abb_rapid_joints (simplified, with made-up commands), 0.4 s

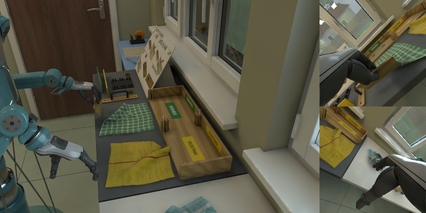R joints 15 30 -14 133 18 -96 30, 426 -239 189, 0 0 -100, 100 0 0, 96, tips 15 -12 123, 21 106 124, 4 106 125. L joints -29 12 16 125 17 -31 1, 365 351 84, 41 5 -91, -91 -10 -41, 2, tips 16 -39 123, 21 -56 125, 4 -57 125. Torso joints 330. Base. Camera 664 -799 735, 1 86 -51, 100 -2 -2
T_ROB_R: MoveAbsJ [14.9,30.0,-13.9,133.4,18.4,-96.5,29.8], v10, fine, tool0;
T_ROB_R: g_MoveTo 96.0;
T_ROB_R: Set_thumb [15.0,-12.0,123.1];
T_ROB_R: Set_index [21.2,105.6,124.3];
T_ROB_R: Set_middle [4.0,106.3,125.3];
T_ROB_L: MoveAbsJ [-29.1,12.2,15.6,125.2,17.4,-31.3,1.5], v10, fine, tool0;
T_ROB_L: g_MoveTo 1.9;
T_ROB_L: Set_thumb [15.5,-39.3,123.5];
T_ROB_L: Set_index [21.2,-55.9,125.2];
T_ROB_L: Set_middle [4.5,-56.6,124.6];
Set_torso [330.4];
Set_base [0.0,0.0,0.0];

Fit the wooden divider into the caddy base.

T_ROB_L: MoveAbsJ [-19.9,25.3,12.3,126.6,26.4,-50.9,2.4], v150, fine, tool0;
T_ROB_L: g_MoveTo 0.0;
T_ROB_L: Set_thumb [16.2,-47.1,120.8];
T_ROB_L: Set_index [20.6,-50.6,122.8];
T_ROB_L: Set_middle [4.6,-53.8,123.4];
Set_base [0.2,0.0,0.0];
